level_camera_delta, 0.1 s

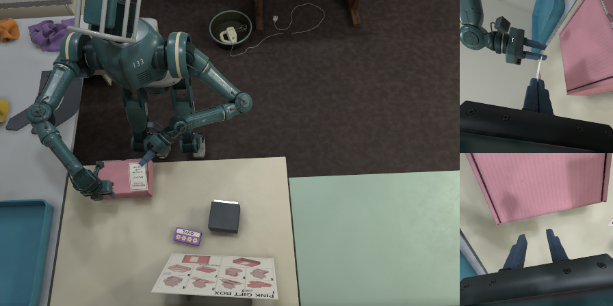R -579 1377 370, 1 100 -1, 100 -1 6, 36. L -424 1318 484, -69 22 -69, 16 98 15, 0. Base. Camera 1512, -5 93 37, 100 5 0

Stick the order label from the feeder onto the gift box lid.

R500500500 L454510515500498500499 B500500500
